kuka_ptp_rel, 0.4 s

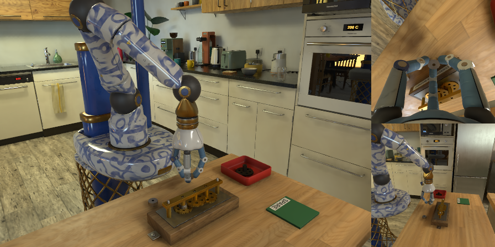R joints 60 33 72 129 -44 48 25, 399 -1 899, 0 0 -100, 96 26 0, 20, tips 0 -17 147, 17 10 146, -15 8 147. Torso joints 509. Base. Camera 932 -462 1288, -72 62 -31, 65 76 -2

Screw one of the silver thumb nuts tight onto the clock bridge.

PTP_REL {A1 5.74, A2 7.92, A3 12.55, A4 -3.88, A5 -4.22, A6 12.37, A7 -38.79}
GRIP(4.9)
SET_thumb({thumb_x 0.0, thumb_y 2.3, thumb_z -1.1})
SET_index({index_x -3.1, index_y -0.8, index_z -1.8})
SET_middle({middle_x 2.8, middle_y -1.3, middle_z -2.3})
